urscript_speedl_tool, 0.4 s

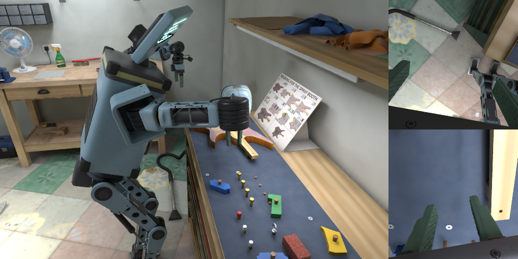R 167 614 1052, 3 99 -12, 93 1 36, 44. L -102 521 1633, 1 100 0, 31 0 -95, 110. Base. Camera 711, -1 46 89, 100 2 0

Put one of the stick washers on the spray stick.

speedl(in_tool([-0.110, -0.129, 0.002, -0.05, 0.24, -0.11]), a=5) # right
rq_move(154) # right
speedl(in_tool([0.000, 0.000, 0.000, 0.00, 0.00, 0.00]), a=5) # left
rq_move(0) # left
set_base([0.000, 0.000, 0.000])
